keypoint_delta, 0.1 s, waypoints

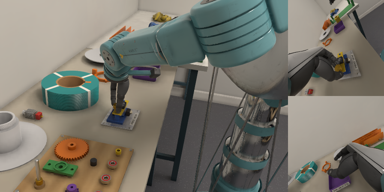R 130 263 1077, -63 39 -67, -72 2 69, 22, tips 15 21 124, 15 73 125, 6 44 74. L -40 384 665, -1 100 -1, 18 -1 -98, 25, tips 15 -27 124, 21 -67 125, 4 -67 126. Base. Camera 450, 4 46 88, 100 -9 0

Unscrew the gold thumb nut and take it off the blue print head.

R500500500497500503503500497t500500500i500500500m500500501 L499500500480500506523500494t501500500i500500500m499500500 B500500500
